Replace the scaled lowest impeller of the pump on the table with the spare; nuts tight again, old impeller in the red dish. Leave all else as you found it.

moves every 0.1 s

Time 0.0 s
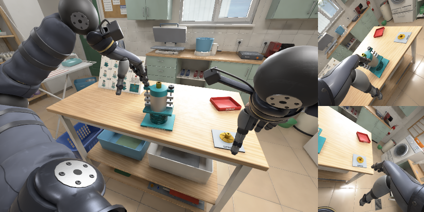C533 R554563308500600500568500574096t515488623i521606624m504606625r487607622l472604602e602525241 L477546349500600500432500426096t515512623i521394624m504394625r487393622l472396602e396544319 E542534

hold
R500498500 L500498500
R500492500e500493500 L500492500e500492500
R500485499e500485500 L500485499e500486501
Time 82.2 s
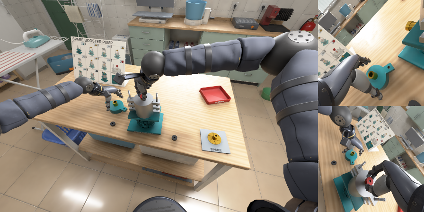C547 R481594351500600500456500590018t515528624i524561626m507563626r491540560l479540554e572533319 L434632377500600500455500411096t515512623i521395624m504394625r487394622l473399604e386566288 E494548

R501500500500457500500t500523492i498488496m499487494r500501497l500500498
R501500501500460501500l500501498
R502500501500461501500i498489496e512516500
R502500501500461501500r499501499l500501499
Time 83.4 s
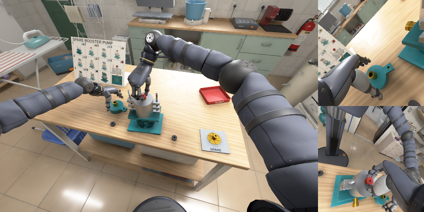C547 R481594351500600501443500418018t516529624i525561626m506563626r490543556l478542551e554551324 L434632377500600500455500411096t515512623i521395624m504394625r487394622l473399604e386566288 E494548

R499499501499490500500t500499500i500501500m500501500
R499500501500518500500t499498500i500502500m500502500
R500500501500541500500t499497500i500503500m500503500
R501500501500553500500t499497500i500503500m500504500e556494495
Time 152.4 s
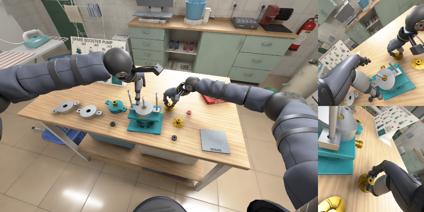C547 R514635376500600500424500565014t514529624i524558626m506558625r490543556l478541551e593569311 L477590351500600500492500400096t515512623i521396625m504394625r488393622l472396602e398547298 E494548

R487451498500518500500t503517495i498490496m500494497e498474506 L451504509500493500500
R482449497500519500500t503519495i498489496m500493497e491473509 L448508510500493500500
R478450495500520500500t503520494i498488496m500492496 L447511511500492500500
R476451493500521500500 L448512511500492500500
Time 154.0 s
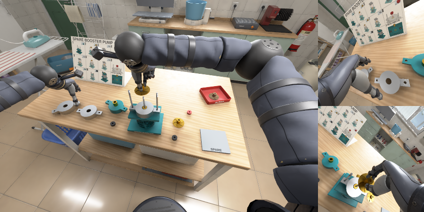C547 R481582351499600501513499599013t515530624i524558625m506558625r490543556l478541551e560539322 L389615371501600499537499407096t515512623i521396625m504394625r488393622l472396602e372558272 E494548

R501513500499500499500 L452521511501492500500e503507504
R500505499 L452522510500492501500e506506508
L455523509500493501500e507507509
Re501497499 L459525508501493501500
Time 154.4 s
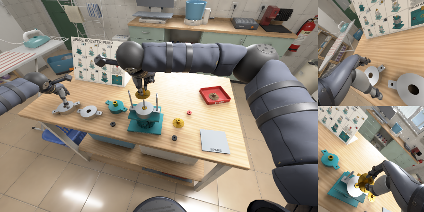C547 R482586351500600500513500599013t515530624i524558625m506558625r490543556l478541551e560541323 L368625375501600499548499412096t515512623i521396625m504394625r488393622l472396602e374562274 E494548

L470522507501494501500
L483518504501496500500
L492511501
Ri497488495m500493497 L498504500500499501500
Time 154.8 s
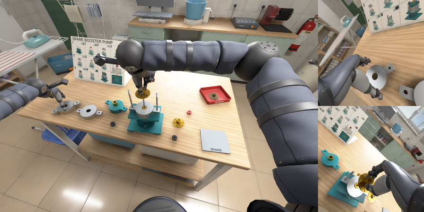C547 R482586351500600500513500599013t515530624i524558625m506558625r490543556l478541551e559540322 L359632377501600500553499415096t515512623i521396625m504394625r488393622l472396602e377565278 E494548

L500500500
hold
hold
hold
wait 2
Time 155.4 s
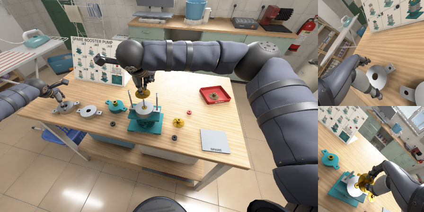C547 R482586351500600500513500599013t515530624i524558625m506558625r490543556l478541551e559540322 L359632377500600500553500415096t515512623i521396625m504394625r488393622l472396602e378566278 E494548

L501499500
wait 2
R501505500501500502500 L501504500
R501509500502500503500 L501509500
R501510500502500502500 L501514501
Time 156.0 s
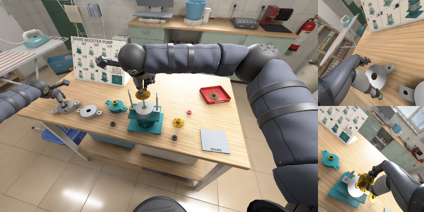C547 R482588351498600501513499599013t515530624i524558625m506558625r490543556l478541551e561541322 L359634377500600500553500415096t515512623i521396625m504394625r488393622l472396602e378566279 E494548

R501508500 L501517501t500491502i500504501m500504500r500504500l500503502
R500507500 L500516500i500505501m500505500r500505500
R500506500 L499511499t500492501i500504500m500505500
R500503499 L500505500t500495500i500499499m500505500r500504500l500503502
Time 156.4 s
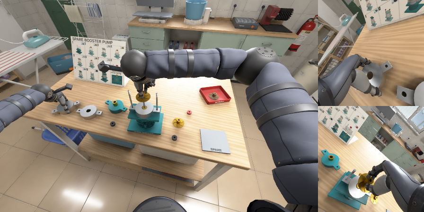C547 R482591351497600502513498599013t515530624i524558625m506558625r490543556l478541551e561543323 L359640378500600500553500415090t515505625i521402627m504399625r488398622l472398604e380569280 E494548

Lt500501500i500494498m500505500r500505500l500504502
Lm500505500
L500501499m500505500r500505500
Lm500505500r500505500l500502501
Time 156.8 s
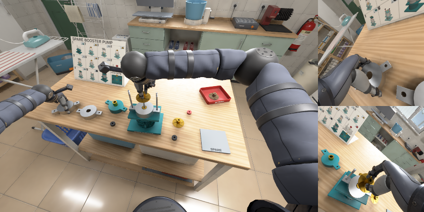C547 R482591351497600502513498599013t515530624i524558625m506558625r490543556l478541551e561544323 L359641378500600500553500415090t515506624i521400626m504403625r488402622l472402606e380570280 E494548

Lt500488502i500501500m500503500r500502500
Lt500474502i500508502m500505500
Lt501464500i499513502m500508500
Lt501467500m500510500
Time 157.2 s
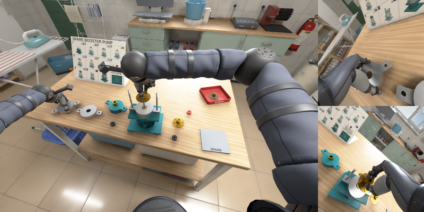C547 R482591351497600502513498599013t515530624i524558625m506558625r490543556l478541551e561544323 L359641377500600500553500415083t515501625i521402627m504403625r488405622l472404607e380570280 E494548

Li499514502m500513500r500501500
Lm500515500r500505500l500501500
Lt500471499
R500504500 Lr500505500
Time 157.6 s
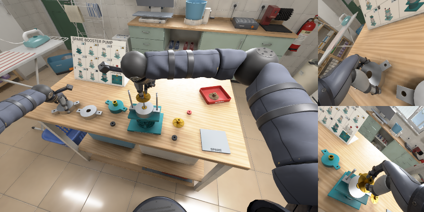C547 R482591351497600502513498599013t515530624i524558625m506558625r490543556l478541551e561544323 L359641377500600499553499415082t516500625i521403627m504403625r488406621l472405607e380570280 E494548

R500511500
R500518500 Lr500502500
R500524499
R500525499
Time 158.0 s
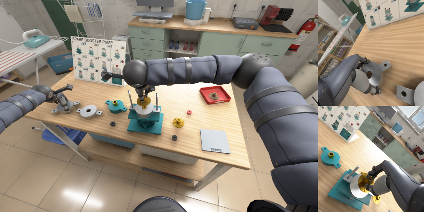C547 R482599351497600502513498599013t515530624i524558625m506558625r490543556l478541551e561548323 L359641378500600500553500415082t516500625i521404627m504403625r487406621l472405607e380570280 E494548

R500522499
R500517500
R501513500e500504500
R501508500t501510498i499493498m500497499 Lt499470500i500512502m501514500
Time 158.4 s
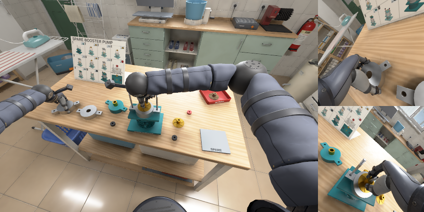C547 R482607351497600502513498599013t515530624i524558625m506558625r490543556l478541551e561552323 L359641377500600500553500415082t516500625i521404627m504403625r487406621l472405607e380570280 E494548

Rt500501500i500499500m500499500
R500501499500499500500t500499500i500502500m500501500
Rt500498500i500503500m500503500
Rt500497500i500504500m500504500
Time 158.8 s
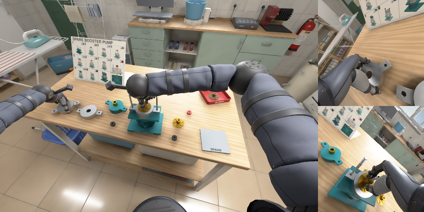C547 R482608351497600502512498599017t514528625i524560626m506560625r490543556l478541551e561552323 L359641378500600500553500416082t515501625i521403627m504403625r487406621l472405607e380570280 E494548

Rt500493500i500510500m500510500r500499502l500499501
Rt500494500m500509500r500496504l501497503
Rt501497500r500499505l501498505
Rt501500500r500499503
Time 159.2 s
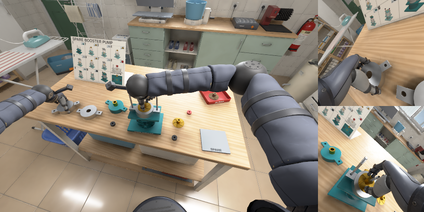C547 R482608351497600502512498599033t515522625i524570626m507570625r490541559l479539554e561553323 L359641378500600500554500416082t515501625i521403627m504403625r487406621l472405607e380570280 E494548

R500496500r500500506 L500496500
R500488500t500501500l500501503 L500488500
R501477500499500499500r500499505 L504477499500502500500
R501465500499500498500l500500502 L510465497500504500500
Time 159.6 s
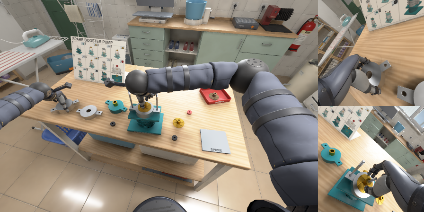C548 R482603351498600502512499599033t515523625i524570626m507570625r490540565l478540558e561550323 L360637377500600499553499415082t515500625i521403627m504403625r487406621l472405607e379568278 E494548

R502458499499499498500l500500502e501474498 L518457495501506500500
R506455498499496499500 L527456494500507500500
R514458499499493500500l500500501 L534459492500507500500e490480489
R525467499500491500500 L539462492500507499500
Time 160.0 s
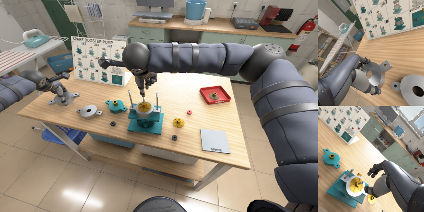C547 R485585351500600500506500600032t515523625i524570626m507570625r490540566l478540559e565540322 L371619375500600500544500410082t515500625i521403627m504403625r487406621l472405607e374560273 E494548

R537479499500490500500 L542465492499507499500
R546493499500489500500 L544467491499507500500
R549506499500488500500 L545469490500507500500
R547519498500488500500 L545471490500507500500
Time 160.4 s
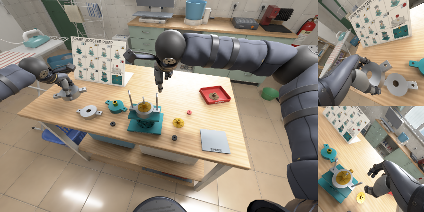C547 R502581351500600500490500599032t515523625i524570626m507570625r490540566l478540559e586541316 L389605371500600500535500406082t515500625i521403627m504403625r487406621l472405607e371555271 E494548

R542529498500488500500e549517477 L545473490499507500500
R536537499499488500500 L546474491499507499500
R530543499499489500500 L547476491500507499500e505490508
R524547499500489500500 L548477490500507500500e506488509
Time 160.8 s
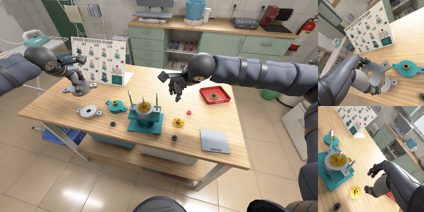C547 R518597350500600500472500596032t515523625i524570626m507570625r490540566l478540559e605550306 L409594367500600500525500403082t515500625i521403627m504403625r487406621l472405607e373551273 E494548

R519548499500488500500 L548478489499507500500e509489513
R514550499500488500500 L548479489499508500500e511491515
R510550500500489500500 L548480490500508500500e512490515
R507547500500490500500 L549481490500507499500e514488516
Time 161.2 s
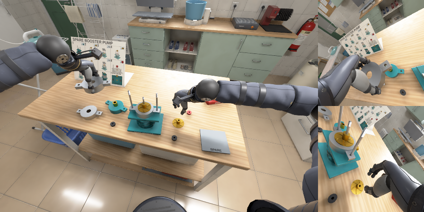C547 R525618350500600500455500590032t515523625i524570626m507570625r490540566l478540559e611559300 L429585362500600500513500401082t515500625i521403627m504403625r487406621l472405607e377547279 E494548

R504540500500491500500 L549481489500507499500
R502529499501493501500 L549482489500507500500t499471500i499512502r501502501
R500517499501496501500 L550484489500507500500
R500507499 L550486489500507500500r501503501
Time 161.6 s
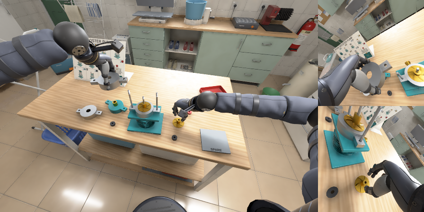C547 R526631350500600500446500584032t515523625i524570626m507570625r490540566l478540559e612565298 L451577358500600500503500400083t515500625i521403627m504403625r488406622l472405607e385542287 E494548

L551488488499507500500r501505500
L551491488499507500500e528490521
L549495489500507500500e526491518
L543502491500506499500e525496516
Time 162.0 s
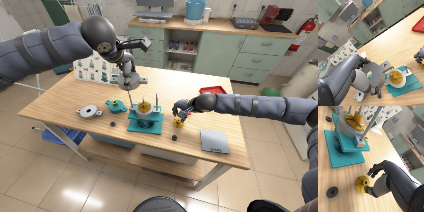C547 R526632350499600500446500584032t515523625i524570626m507570625r490540566l478540559e612565298 L473574353500600500492500400083t515501625i521403627m504403625r488407622l472405607e397539296 E494548

L532508493500505499500t500470500r501503500e519502512
L518512496500504500500e510505507
L507511498e503505503
Le499502500
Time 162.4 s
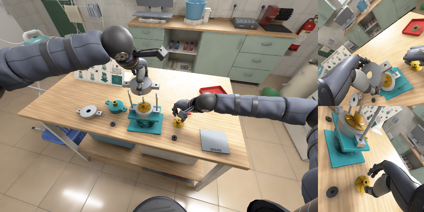C547 R526632350499600500446500584032t515523625i524570626m507570625r490540566l478540559e612565298 L483579351500600500487500401083t515501625i521403627m504403625r488407622l472405607e403540300 E494548

hold
L500499499
hold
hold
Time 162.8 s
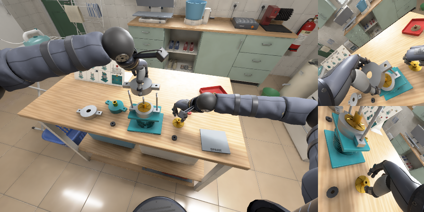C547 R526632350499600500446500584032t515523625i524570626m507570625r490540566l478540559e612565298 L483579351500600500487500401083t515501625i521403627m504403625r488407622l472405607e403540300 E494548

Lt501471500
hold
R500500500
R501504500 L500504500501500501500
R501509501 L501510500501499502500
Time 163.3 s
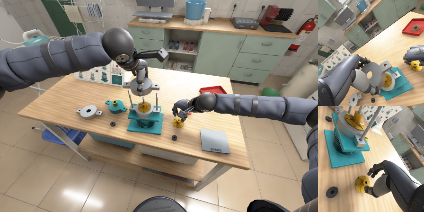C547 R526633350499600500446500584032t515523625i524570626m507570625r490540566l478540559e612565298 L483580351500600500487500401083t515501625i521403627m504403625r488407622l472405607e403540300 E494548

R501514501 L502512499501499502500
R500516500t500505500i500496500m500497500 L501510500501500502500
R500515499t500506500i500494500m500495500 L500508500
R500511500t500506500i500494500m500495500 L500506499
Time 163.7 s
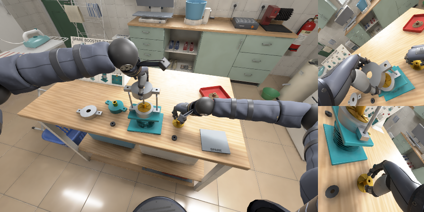C547 R526639350499600500446500584026t515526625i524567626m507568625r490540566l478540559e611569298 L483585351497600501488501401083t515501625i521403627m504403625r488407622l472405607e404542301 E494548

R500506500t500506500i500494500m500495500 L500505499
Rt500503500i500494500m500495500 L500504499
R500500500t500500499i500494500m500495500 L500502500
Ri499498500m500495500 L500500500
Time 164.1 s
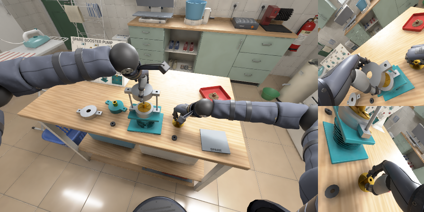C547 R526641350499600500446500584017t515529625i524561626m507562625r490540566l478540559e611569299 L483587351497600501487501401083t515501625i521403627m504403625r488407622l472405607e404543301 E494548

Ri499499499m500495500
Rt500501500i499498499m500499500
Rt501509498i499494498m500498498r500500499l501500499
Rt501516496i499491498m499495497r500500497l501500498
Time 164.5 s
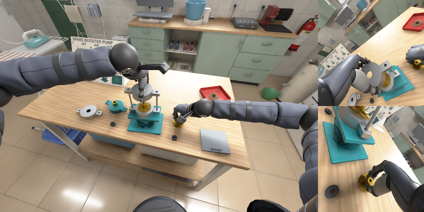C547 R526641350499600500446500584016t515528624i524559625m507560625r490540566l478540559e611569299 L483587351497600501487501401083t515501625i521403627m504403625r488407622l472405607e404543301 E494548

Rt502519494i499490497m499493496l501500497 L500500499
Rr500500497 L500506499
Ri498490497m500493497r500500497l500500498 L500513500
Rr500500497l500500498 L500520500
